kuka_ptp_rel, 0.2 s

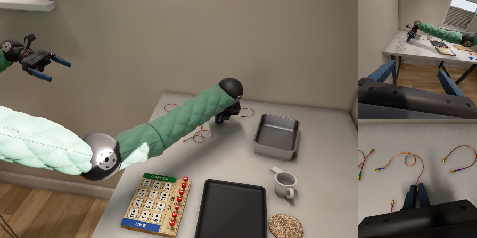R joints 51 7 -29 49 -131 77 -55, 1036 -74 16, 17 44 -88, 93 -36 0, 10. L joints -21 23 18 136 -101 59 -47, 528 293 181, 66 -71 -27, -74 -67 -4, 110. Torso joints 769. Camera 413 -907 719, 39 73 -56, 88 -47 0

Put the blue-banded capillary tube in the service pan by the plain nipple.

R: PTP_REL {A1 -0.06, A2 0.01, A3 -0.02, A4 0.17, A5 -0.02, A6 0.03, A7 0.11}
R: GRIP(0.0)
